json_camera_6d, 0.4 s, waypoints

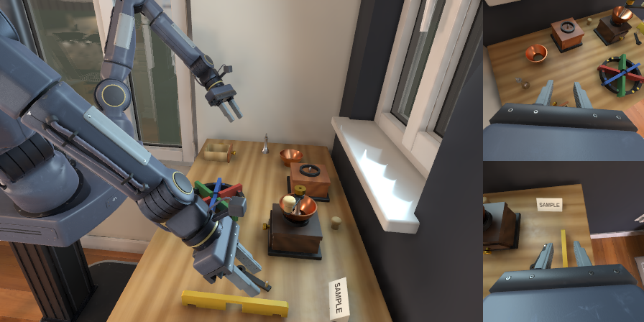R 21 214 523, 64 71 30, -11 46 -88, 40. L -23 -161 1041, 55 84 -4, -60 36 -71, 40. Base. Camera 529, 3 -88 -47
{"right": {"position": [0.021, 0.214, 0.523], "rotation": [0.765, -0.529, -0.368, -0.105, 0.461, -0.881], "gripper": 0.040}, "left": {"position": [-0.023, -0.161, 1.041], "rotation": [0.584, -0.413, -0.699, -0.599, 0.362, -0.714], "gripper": 0.040}, "base": [0.000, 0.000, 0.000]}

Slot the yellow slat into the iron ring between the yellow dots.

{"right": {"position": [0.021, 0.214, 0.523], "rotation": [0.765, -0.528, -0.368, -0.105, 0.461, -0.881], "gripper": 0.040}, "left": {"position": [-0.021, -0.168, 1.050], "rotation": [0.599, -0.420, -0.682, -0.572, 0.372, -0.731], "gripper": 0.040}, "base": [0.000, 0.000, 0.000]}
